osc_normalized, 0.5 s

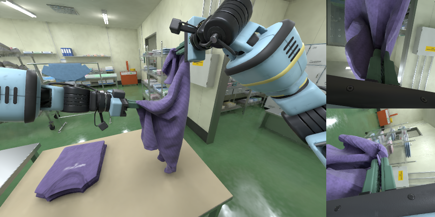R 595 -112 1487, 94 26 -20, 20 3 98, 5. L 531 40 1293, 43 -86 -28, 90 42 10, 3. Base. Head -5 25. Camera 120 -8 1465, 90 -8 -42, -9 -100 0

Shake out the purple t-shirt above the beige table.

[-0.016, -0.068, 0.020, 0.482, 0.115, -0.123, 1.00, -0.005, 0.110, 0.229, 0.108, 0.008, -0.046, 1.00, 0.000, 0.000, 0.000, 0.000, 0.000]
